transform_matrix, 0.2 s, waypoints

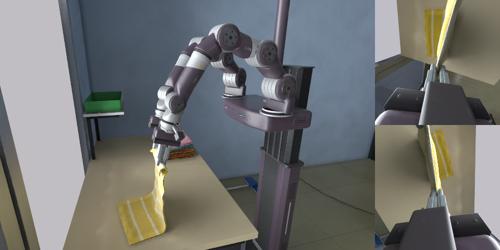R 543 65 263, 27 13 -95, 96 -1 27, 4. L 550 216 263, 26 1 -96, -96 1 -26, 11. Base. Camera 665 966 639, -26 -92 -30, -96 28 0
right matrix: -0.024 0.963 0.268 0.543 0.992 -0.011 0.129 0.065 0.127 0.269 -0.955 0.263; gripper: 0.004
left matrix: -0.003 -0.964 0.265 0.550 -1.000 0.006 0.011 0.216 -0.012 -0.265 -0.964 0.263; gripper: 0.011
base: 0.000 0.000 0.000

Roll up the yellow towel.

right matrix: -0.001 0.993 0.117 0.493 0.998 -0.006 0.061 0.066 0.062 0.117 -0.991 0.203; gripper: 0.005
left matrix: -0.003 -0.993 0.120 0.498 -1.000 0.004 0.003 0.216 -0.003 -0.120 -0.993 0.203; gripper: 0.009
base: 0.000 0.001 0.001
